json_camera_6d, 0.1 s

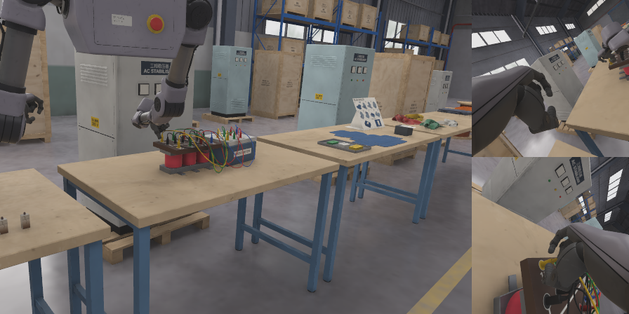R -363 -97 1824, 22 84 49, -9 -49 87, 10, tips 15 29 109, 22 64 109, 5 44 73, -11 39 66, -27 38 59. L -751 -151 1417, 6 62 78, -12 78 -61, 10, tips 15 -29 108, 22 -64 109, 5 -44 74, -11 -40 66, -27 -37 60. Base. Camera 552, 7 -96 -26
{"right": {"position": [-0.363, -0.097, 1.824], "rotation": [-0.971, 0.236, 0.034, -0.088, -0.486, 0.869], "gripper": 0.010, "thumb": [0.015, 0.029, 0.109], "index": [0.022, 0.064, 0.109], "middle": [0.005, 0.044, 0.073], "ring": [-0.011, 0.039, 0.066], "little": [-0.027, 0.038, 0.059]}, "left": {"position": [-0.751, -0.151, 1.417], "rotation": [0.991, 0.052, -0.124, -0.118, 0.780, -0.615], "gripper": 0.010, "thumb": [0.015, -0.029, 0.108], "index": [0.022, -0.064, 0.109], "middle": [0.005, -0.044, 0.074], "ring": [-0.011, -0.040, 0.066], "little": [-0.027, -0.037, 0.060]}, "base": [0.000, 0.000, 0.000]}

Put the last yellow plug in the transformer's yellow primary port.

{"right": {"position": [-0.373, -0.131, 1.808], "rotation": [-0.970, 0.240, 0.036, -0.089, -0.488, 0.868], "gripper": 0.010, "thumb": [0.016, 0.029, 0.108], "index": [0.023, 0.064, 0.110], "middle": [0.005, 0.044, 0.077], "ring": [-0.011, 0.040, 0.067], "little": [-0.027, 0.038, 0.059]}, "left": {"position": [-0.751, -0.151, 1.417], "rotation": [0.991, 0.052, -0.124, -0.118, 0.780, -0.615], "gripper": 0.010, "thumb": [0.015, -0.029, 0.108], "index": [0.022, -0.063, 0.110], "middle": [0.005, -0.044, 0.074], "ring": [-0.011, -0.040, 0.067], "little": [-0.028, -0.037, 0.060]}, "base": [0.000, 0.000, 0.000]}
